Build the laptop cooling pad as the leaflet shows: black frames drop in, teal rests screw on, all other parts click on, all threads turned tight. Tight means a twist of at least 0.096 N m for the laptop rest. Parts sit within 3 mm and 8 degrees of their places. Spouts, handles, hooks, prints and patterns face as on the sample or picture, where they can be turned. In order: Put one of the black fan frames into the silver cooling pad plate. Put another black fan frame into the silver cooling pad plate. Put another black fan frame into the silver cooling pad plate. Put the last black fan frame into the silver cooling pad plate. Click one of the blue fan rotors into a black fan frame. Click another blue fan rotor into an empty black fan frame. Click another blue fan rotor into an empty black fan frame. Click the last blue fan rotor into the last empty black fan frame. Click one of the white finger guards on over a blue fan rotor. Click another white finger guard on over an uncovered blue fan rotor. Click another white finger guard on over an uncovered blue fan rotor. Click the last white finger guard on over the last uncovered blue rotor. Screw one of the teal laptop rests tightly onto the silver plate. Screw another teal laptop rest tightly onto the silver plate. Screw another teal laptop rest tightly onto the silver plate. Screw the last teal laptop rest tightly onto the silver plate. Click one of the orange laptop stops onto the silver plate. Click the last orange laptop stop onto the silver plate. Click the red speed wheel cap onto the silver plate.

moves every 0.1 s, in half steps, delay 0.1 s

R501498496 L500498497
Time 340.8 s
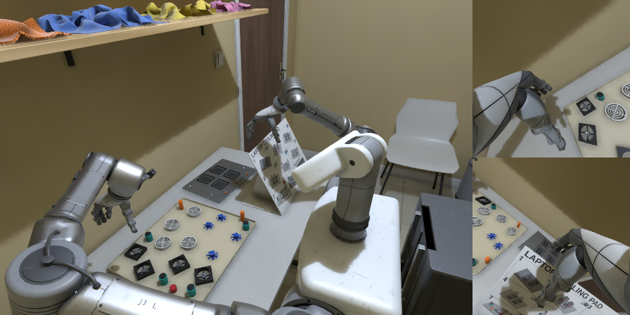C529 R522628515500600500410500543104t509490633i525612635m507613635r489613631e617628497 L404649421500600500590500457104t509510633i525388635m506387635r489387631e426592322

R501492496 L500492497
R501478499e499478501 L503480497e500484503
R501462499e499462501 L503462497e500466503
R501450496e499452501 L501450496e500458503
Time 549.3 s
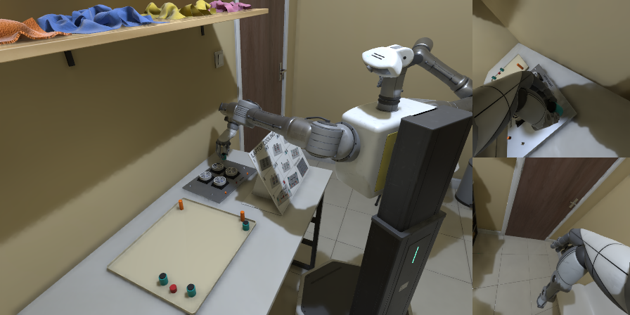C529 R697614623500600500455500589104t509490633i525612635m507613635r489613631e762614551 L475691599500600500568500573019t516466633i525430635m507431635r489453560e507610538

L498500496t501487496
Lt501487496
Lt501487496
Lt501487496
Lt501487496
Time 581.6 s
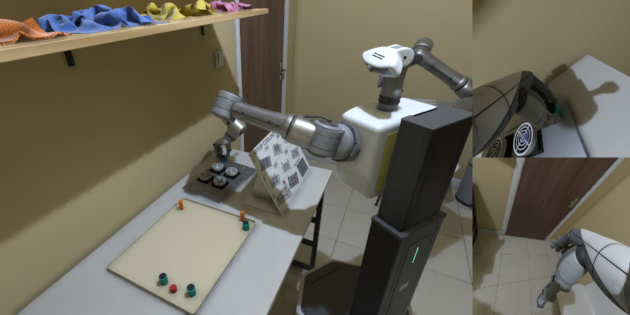C529 R697614623500600500455500589104t509490633i525612635m507613635r489613631e762614551 L474695599500600499582500442019t515468634i526433635m507432635r489455562e486593514

L498500496502578498500t501482495r500499499
L498498498502566498500t501483495r500499499
L496498498502544500500t501483495
L496498498504518500500t501483495
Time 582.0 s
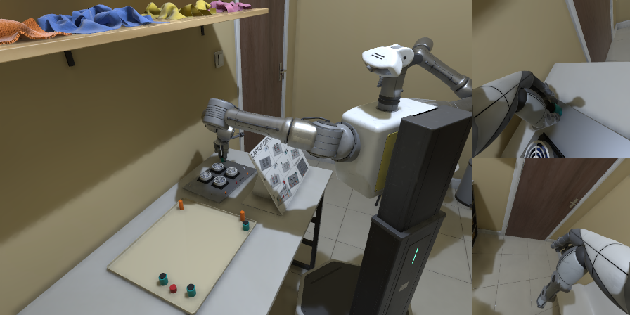C529 R697614623500600500455500589104t509490633i525612635m507613635r489613631e762614551 L475695599500600499536499407019t516467634i526433635m507432635r489454560e479598502

Lt501483495
Lt501483495
Lt501484495m500508497
Lt500493498i499503499m500503499
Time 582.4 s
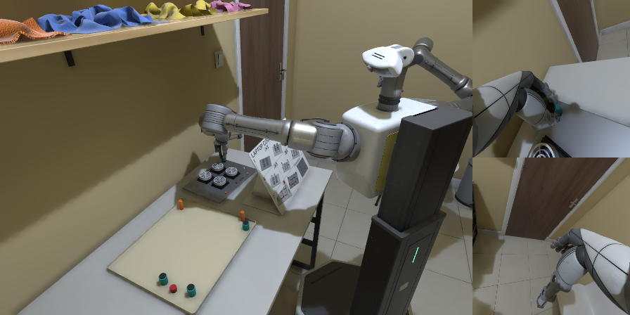C529 R697614623500600500455500589104t509490633i525612635m507613635r489613631e762614551 L474695599500600500528500404019t516468634i526433635m507432635r489454560e478600500

Lt500501500i500499500m499500500
Lm500499500
Li500499500m500499500
L498500498500482500500t500501500i500499500m500499500
L500500498498458500500t500501500i500498500m500498500
L502498498498438500500t499505500i500494500m500494500r500501502e526470546
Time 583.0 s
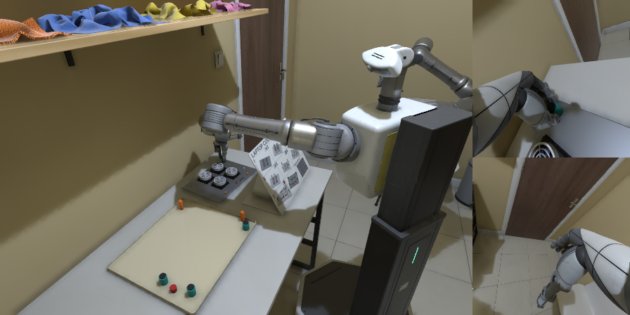C529 R697614623500600500455500589104t509490633i525612635m507613635r489613631e762614551 L474695598500600500533500406023t515470634i526430636m507430636r489454560e479598501

L500496500500416500500r500501505
L498496500500402502500t500503500r500501506
L498496500500398504500i500499500m500499500r500501506
L500498500498396502500r500501506
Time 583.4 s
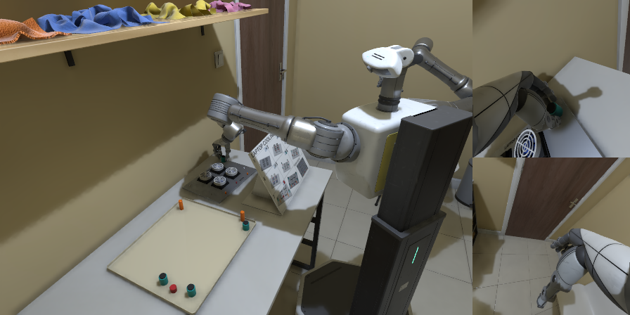C529 R697614623500600500455500589104t509490633i525612635m507613635r489613631e762614551 L474695598501600500580499440033t514474634i526425636m507425636r489455564e485594512

L500498498498396502500r500501505
L502500498498396502500
L502498498498396502500
L502500498498404500500
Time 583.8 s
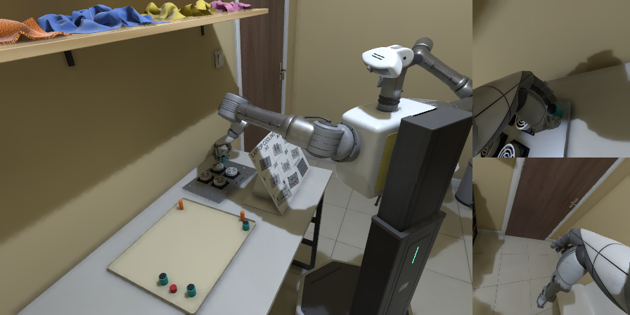C529 R697614623500600500455500589104t509490633i525612635m507613635r489613631e762614551 L474695599500600501599500513033t515474634i526425636m507425636r489456571e495600526

L502500498500420500500
L502500496500442500500
L502500496500472500500
hold
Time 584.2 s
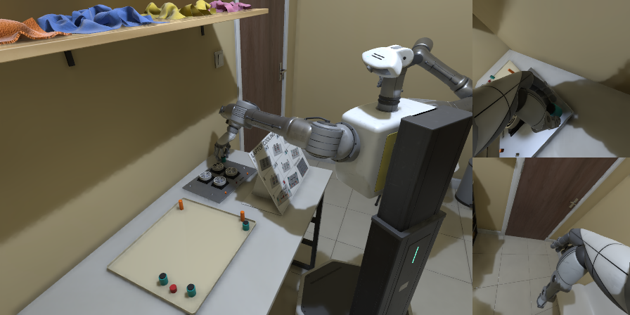C529 R697614623500600500455500589104t509490633i525612635m507613635r489613631e762614551 L474695599500600500574500567033t515474634i526425636m507425636r489456571e505611537

hold
L502498496t501496500i500503500m500504500
L502498496500500500500t501494500i500505500m500506500
Li500506500
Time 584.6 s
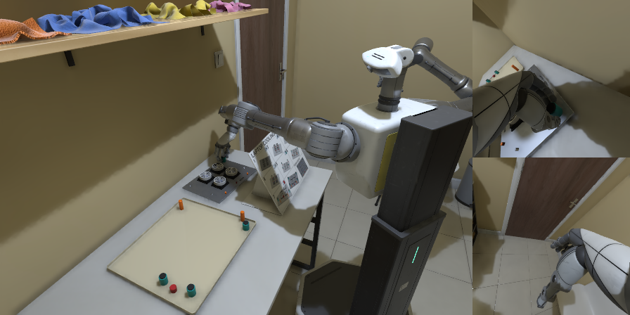C529 R697614623500600500455500589104t509490633i525612635m507613635r489613631e762615551 L474695599500600500572500569032t515473634i526425636m507425636r489456571e506611537

Lt501495500i500506500m500506500
Lt501496500i500505500m500502500
Lt500496499i499502500m500503499
L502500498500506500500t501489497i499504498m500505497r500500498
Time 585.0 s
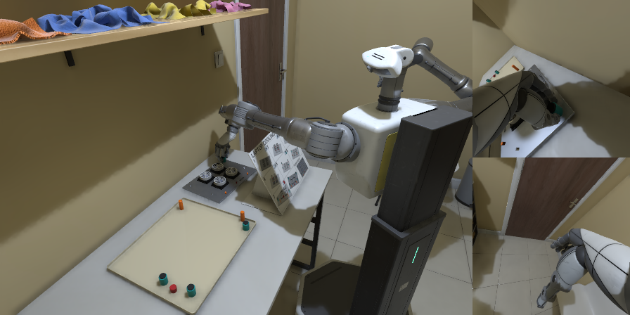C529 R697614623500600500455500589104t509490633i525612635m507613635r489613631e762614551 L474695599500600500572500569021t515469635i526431636m507431636r489456571e506611537

L502500498500518500500t502483494i498507497m500508496r500500497
L500498496500540500500t501483494i499508497r500500497
L498498496500562500500t501484495i499510497m499510496r500500497
L498498496500580500500t501484496m499509497r500500497
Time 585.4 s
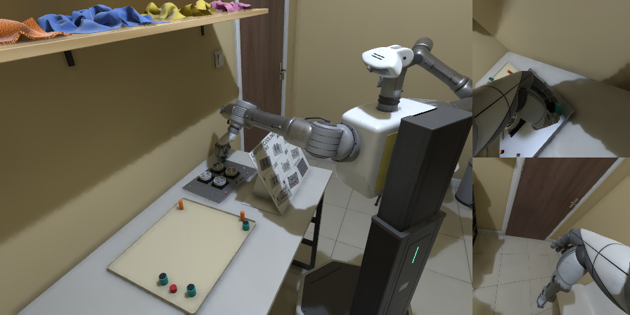C529 R697614623500600500455500589104t509490633i525612635m507613635r489613631e762614551 L475695599500600500582500557019t516467634i526431635m507431635r489456568e503608535

L498496496500592500500t501484496r500500497
L498498498500596498500t501483495i498508498r500500497
L500498498502598498500t501483495r500499497e454464438
L500498498502598498500t501483495r500499497
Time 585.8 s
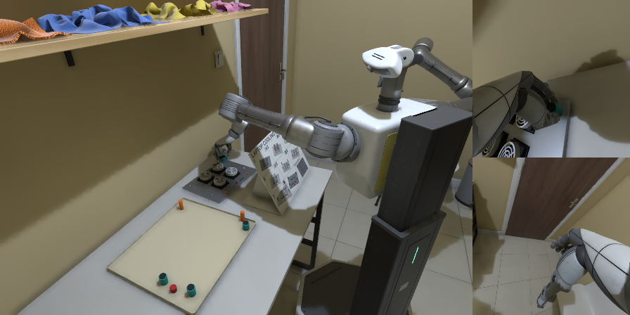C529 R697614623500600500455500589104t509490633i525612635m507613635r489613631e762614551 L474695599500600499600500494019t516467634i526432635m506432635r489456565e493598524

L500498498500598500500t501483495r500499497
L500498498502596500500t501483495r500499498
L500500498502594498500t501483495e468508446
L500500498500582496500t501483495r500499499
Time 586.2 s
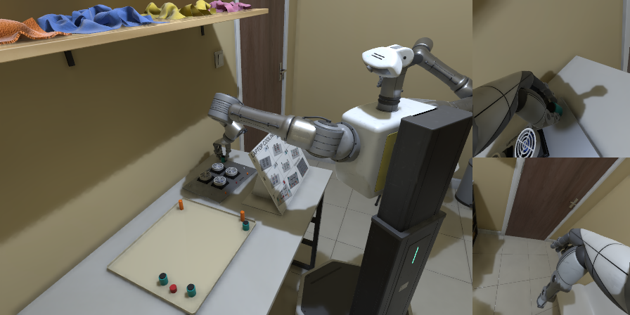C529 R697614623500600500455500589104t509490633i525612635m507613635r489613631e762614551 L475695598499600499570500428019t516467634i525431635m506432635r489455561e483594510

L500498500502564498500t500484495i499509497
L500498500504536498500t500484495
L500498500502512498500t500483495
Lt500483495
